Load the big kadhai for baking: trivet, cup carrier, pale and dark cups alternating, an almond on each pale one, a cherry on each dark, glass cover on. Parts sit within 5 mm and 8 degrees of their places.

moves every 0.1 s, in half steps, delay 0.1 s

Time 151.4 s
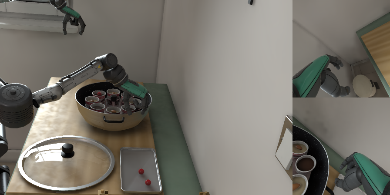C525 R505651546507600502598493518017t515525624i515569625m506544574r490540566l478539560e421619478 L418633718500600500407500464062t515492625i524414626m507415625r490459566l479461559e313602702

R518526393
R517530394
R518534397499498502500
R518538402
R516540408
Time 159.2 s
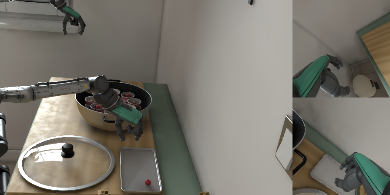C525 R503659514506600502599494513017t515524624i515569626m507543574r491541565l478539559e405606463 L418633718500600500407500464062t515492625i524414626m507415625r490459566l479461559e313602702

R552530410499504497500
R551528416
R542522432
R529516450500502500500
R516506472
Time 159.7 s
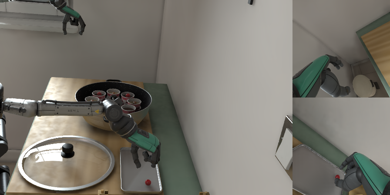C525 R517667491506600502599494511017t515524624i515569626m507543574r491541565l478539559e408611465 L418633718500600500407500464062t515492625i524414626m507415625r490459566l479461559e313602702

hold
R500498500
hold
R500502500
R500512500498500499500
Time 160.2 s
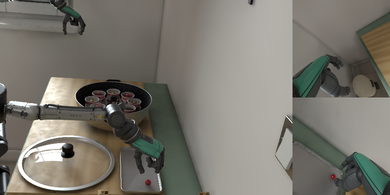C525 R519668488506600502599494510017t515524624i515569626m507543574r491541565l478539559e409613466 L418633718500600500407500464062t515492625i524414626m507415625r490459566l479461559e313602702

R499526502e502498501
R499534502
R500534500t500504500i500495500
R500532500t500506500i500493500
R498524499t500506500i501492500
